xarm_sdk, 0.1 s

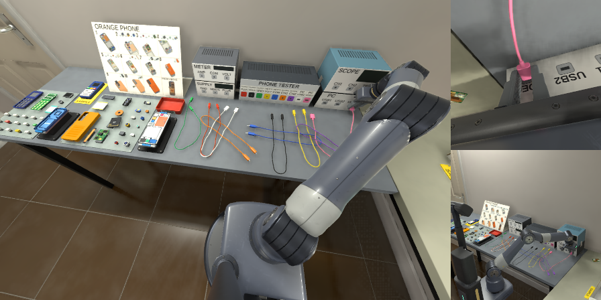R 643 -367 866, 40 0 -92, 1 100 0, 18. Base. Camera 9 161 1355, 53 7 -84, 13 -99 0
arm.set_servo_cartesian([642.7, -366.5, 865.8, 179.8, 23.6, 179.6])
arm.set_gripper_position(142)
base.move(0.0, 0.0, 0.0)

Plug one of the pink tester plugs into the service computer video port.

arm.set_servo_cartesian([656.7, -365.7, 867.7, 180.0, 26.2, 179.7])
arm.set_gripper_position(0)
base.move(-0.3, 0.0, 0.0)
